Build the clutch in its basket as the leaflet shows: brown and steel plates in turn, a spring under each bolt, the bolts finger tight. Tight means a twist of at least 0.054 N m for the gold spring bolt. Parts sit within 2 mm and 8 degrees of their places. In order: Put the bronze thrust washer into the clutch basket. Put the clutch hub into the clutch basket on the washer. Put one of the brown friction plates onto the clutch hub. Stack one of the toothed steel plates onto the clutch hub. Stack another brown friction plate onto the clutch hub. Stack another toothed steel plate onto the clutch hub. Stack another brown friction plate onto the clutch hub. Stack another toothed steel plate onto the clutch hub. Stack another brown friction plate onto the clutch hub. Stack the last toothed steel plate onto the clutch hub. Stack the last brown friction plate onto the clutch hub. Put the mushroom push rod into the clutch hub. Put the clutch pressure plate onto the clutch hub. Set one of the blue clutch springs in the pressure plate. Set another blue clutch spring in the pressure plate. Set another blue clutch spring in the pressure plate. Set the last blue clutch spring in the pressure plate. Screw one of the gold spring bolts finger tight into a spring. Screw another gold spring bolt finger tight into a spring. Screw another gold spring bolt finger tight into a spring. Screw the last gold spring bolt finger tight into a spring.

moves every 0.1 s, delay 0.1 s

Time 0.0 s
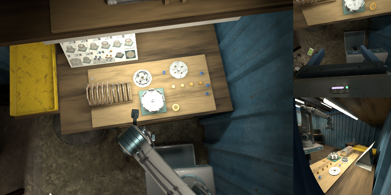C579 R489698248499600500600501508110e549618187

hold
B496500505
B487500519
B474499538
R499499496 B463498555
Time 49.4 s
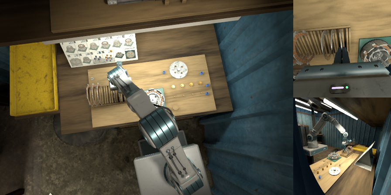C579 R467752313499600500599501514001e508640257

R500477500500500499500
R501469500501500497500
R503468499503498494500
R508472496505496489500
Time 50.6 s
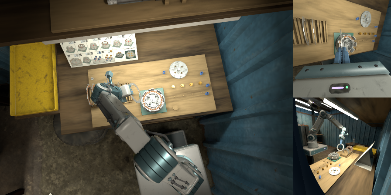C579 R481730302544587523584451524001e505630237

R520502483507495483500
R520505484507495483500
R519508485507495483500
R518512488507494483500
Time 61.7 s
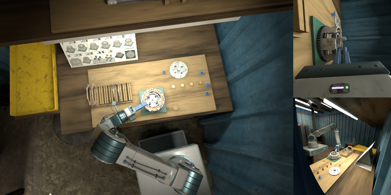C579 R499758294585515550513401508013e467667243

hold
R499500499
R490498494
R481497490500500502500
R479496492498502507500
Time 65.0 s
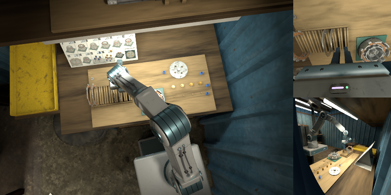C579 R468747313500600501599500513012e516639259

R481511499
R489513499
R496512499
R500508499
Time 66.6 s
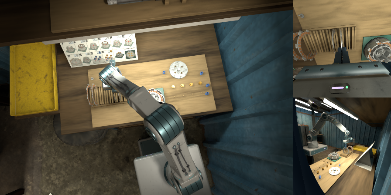C579 R460745312500600500599500514001e512640259

R516480489507495485500
R520485486507495483500
R522488485507495482500
R522490485507494483500
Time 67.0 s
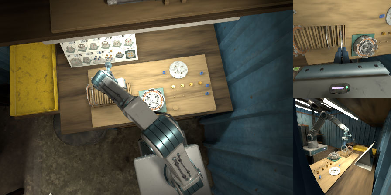C579 R466736308519598509596479519001e510635250

R522492484507494483500e496494485
R523494484507495483500
R523496484507495483500
R523498484507495483500
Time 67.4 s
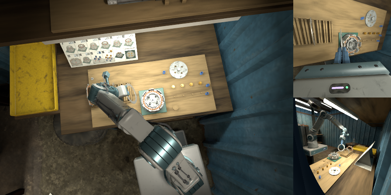C579 R476733302541589521586455523001e508632243

R523500485507495483500
R523502486507495483500
R523505487507494483500
R521508488507494483500
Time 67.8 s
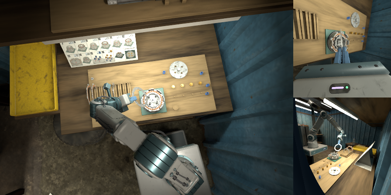C579 R486733295559573534570433523001e504631238

R520511490507495483500
R518514494507495483500
R515518496507495483500
R512520499507494483500
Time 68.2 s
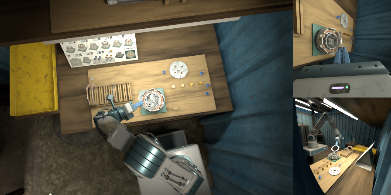C579 R495737291572553546550416520001e496636238

R510520501507494483500
R508520504507495484500
R505520505507495485500
R503517504506496487500
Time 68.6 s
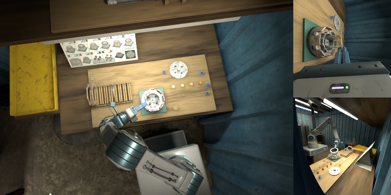C579 R499746292578529556526404514001e482648242

R502512503504497491500
R501505502502498496500
hold
hold
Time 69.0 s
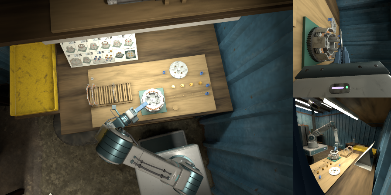C579 R500751293578515561512401508001e473658243

R501509500500501499500
R501517501
R501518501
R500514500
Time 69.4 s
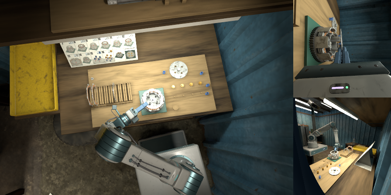C579 R500754294579514560511401508001e471662244

R501508499
hold
hold
hold
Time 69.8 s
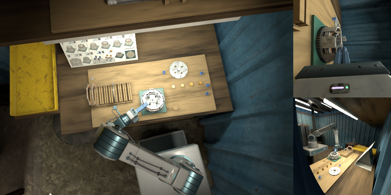C579 R500758293579514560512401508001e469665245

R500500500501500500511
hold
hold
hold
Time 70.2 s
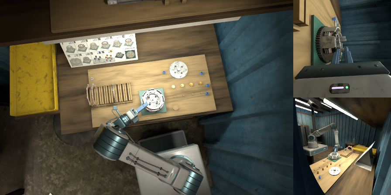C579 R500758293579513560512401507012e469665245

R495499496
R486497490
R478496487499500504500
R475496490498501511500
R475495495497502517500e516476498
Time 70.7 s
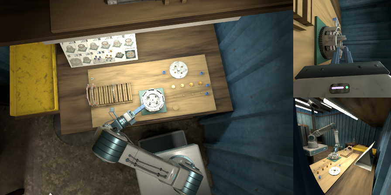C579 R495757290578515560513401508012e469664243

R475495500497502519500e520475501
R474495503497502519500
R474494504496502518500
R474493505496502518500
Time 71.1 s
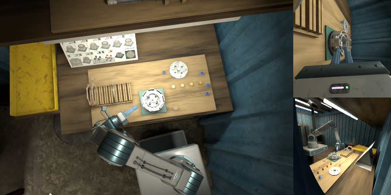C579 R484755289573537557538408511012e476655242

R473493506497502519500
R473493507497502519500
R473493507497501519500
R474493507497501519500
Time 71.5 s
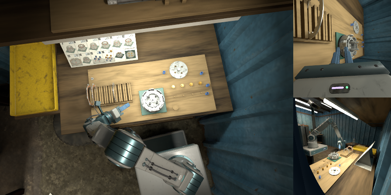C579 R472752291561559553562423514012e483647242

R474493507497502519500
R473493508496502519500
R472492509496502519500
R473492508497502519500
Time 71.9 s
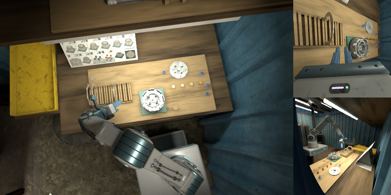C579 R461749295544576548581443515012e490642242

R473492508497501519500
R472492508497501518500
R472491509496502519500
R472492509496502519500
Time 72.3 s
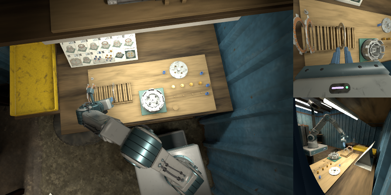C579 R449746298523587544593468515012e496638244

R473492509497502519500
R476493507498501516500
R481495506498501512500
R488497503499500508500
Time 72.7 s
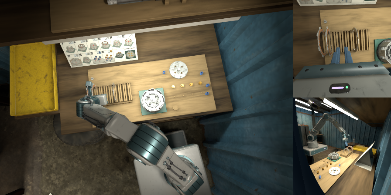C579 R438743301501592539599493514012e500637246

hold
R500500500500500501500
hold
hold
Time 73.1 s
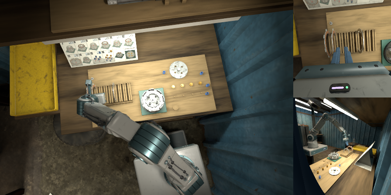C579 R435742302494592539599500513012e501637246

hold
R489502500
R479506501
R478513502
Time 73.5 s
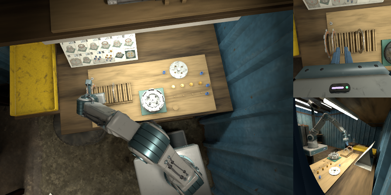C579 R433742302494592539599501513012e500638247

R485518502
R493519501
R498517500
R500510499
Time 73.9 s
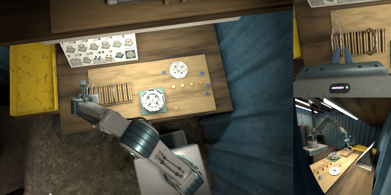C579 R426750303494592538599500513012e492644250

hold
hold
R501500500500499500487
hold
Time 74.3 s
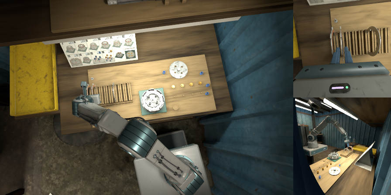C579 R426751303494592538599501513012e492644250

hold
hold
R500498500
R500488500
R500475501
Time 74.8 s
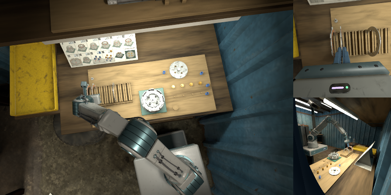C579 R426751303494592538599501514002e492644250

R502465500500500497500
R505461500501500492500e508492495
R510459500502500486500e504494494
R517459499502500482500
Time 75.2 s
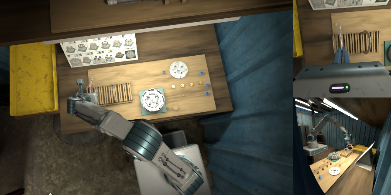C579 R427738303498592539599496514002e496640248

R526463497502500480500
R535470496502500479500
R542481495503500479500
R546490495503500480500
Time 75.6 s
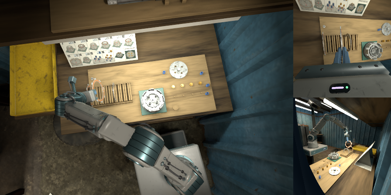C579 R440722302526587542593465514002e498637242

R547499494502500480500
R547506494502500479500
R545511494502500479500
R543514494502499480500
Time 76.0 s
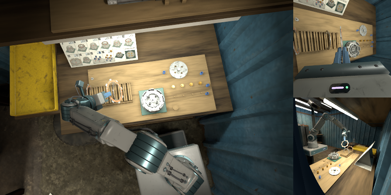C579 R457722299547576544581443513002e498635240

R542518494502499480500
R541520495502500480500
R538523495502500480500
R536524495502499480500e482518512
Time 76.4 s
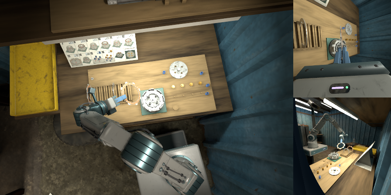C579 R475729297566558547561422512002e495638241

R534526495502499480500
R532528496502500480500
R529529496502500480500
R526529496502499481500
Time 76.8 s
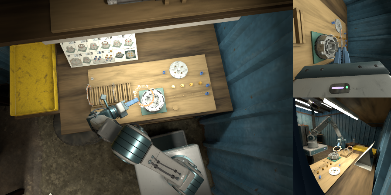C579 R489740295580535549536407509002e486647246

R520524497502499485500
R514517498501500490500
R507509498501500495500
R503503499
